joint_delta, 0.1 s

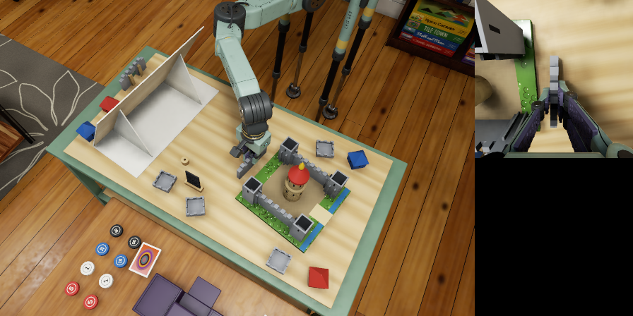R joints 17 99 -86 70 -82 97 58, 812 199 61, -1 0 -100, -7 -100 0, 11. Torso joints 600. Base. Camera 1237 475 985, -38 -29 -88, -61 79 0

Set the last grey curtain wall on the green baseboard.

R499506503497504505499489
